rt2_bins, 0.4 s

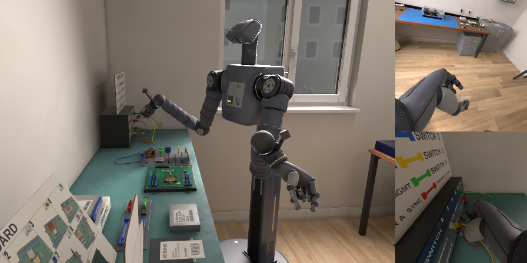R 374 -698 178, 64 -32 -70, -46 -89 -1, 0, tips 13 36 124, 16 58 125, 7 45 63, -10 43 56, -22 42 50. L 339 646 170, 37 62 -70, 92 -34 19, 17, tips 15 -24 124, 15 -69 125, 6 -43 74, -9 -40 65, -22 -39 59. Base. Camera 980 1168 577, -48 -84 -25, -87 49 1

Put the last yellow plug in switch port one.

0 130 127 126 128 128 128 254 128 128 128 128 128 128 128 128 128 128 128 128 128 128 128 128 128 128 128 128 128 210 128 128 128 128 128 128 128 128 128 128 128 128 128 128 128 128 128 128
